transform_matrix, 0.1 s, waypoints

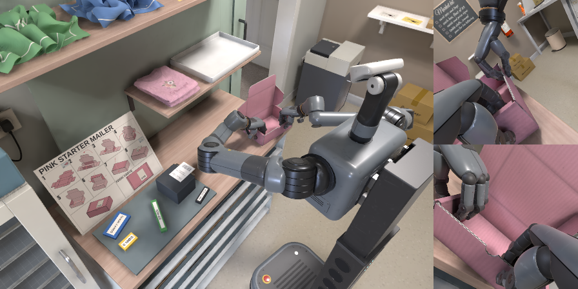R 488 -236 911, 8 1 -100, 99 10 8, 0, tips 17 39 123, 24 52 124, 6 52 124, -13 50 121. L 522 -93 899, 1 -22 -98, -1 98 -22, 14, tips 16 -34 121, 25 -64 123, 6 -64 124, -14 -64 121. Base. Camera -211 750 1933, 55 -44 -71, -62 -78 0
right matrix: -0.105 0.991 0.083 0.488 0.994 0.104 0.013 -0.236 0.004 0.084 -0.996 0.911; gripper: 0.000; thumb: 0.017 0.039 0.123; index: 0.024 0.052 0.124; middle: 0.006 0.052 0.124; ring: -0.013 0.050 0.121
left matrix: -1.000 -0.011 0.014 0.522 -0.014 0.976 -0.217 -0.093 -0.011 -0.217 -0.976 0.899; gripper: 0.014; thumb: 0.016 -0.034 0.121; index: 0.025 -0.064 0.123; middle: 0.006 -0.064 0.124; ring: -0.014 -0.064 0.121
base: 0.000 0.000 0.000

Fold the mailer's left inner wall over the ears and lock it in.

right matrix: -0.105 0.992 0.070 0.489 0.994 0.104 0.017 -0.236 0.010 0.072 -0.997 0.904; thumb: 0.020 0.068 0.109; index: 0.022 0.033 0.114; middle: 0.006 0.047 0.122; ring: -0.013 0.046 0.119
left matrix: -1.000 -0.014 0.011 0.523 -0.018 0.921 -0.389 -0.089 -0.005 -0.389 -0.921 0.892; gripper: 0.000; thumb: 0.020 -0.055 0.113; index: 0.024 -0.051 0.119; middle: 0.006 -0.056 0.121; ring: -0.014 -0.058 0.120
